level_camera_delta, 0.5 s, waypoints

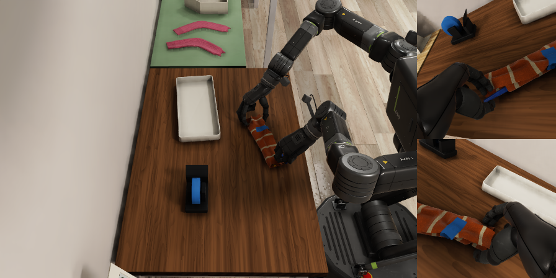R 158 1060 1067, 6 94 -34, -98 0 -18, 58, tips 15 10 124, 24 82 125, 7 84 125, -10 40 66, -22 40 59. L 247 1049 882, -6 99 13, 93 0 38, 16, tips 15 -31 124, 23 -63 126, 6 -63 125, -10 -40 66, -22 -39 59. Base. Camera 1078, -1 74 68, 100 1 0

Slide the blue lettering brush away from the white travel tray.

R500501500500500500485t500507500i500491500m500491500r500500499l501500500 L500507500500500500501t500501500m500500500r500500500l501500500 B500500500
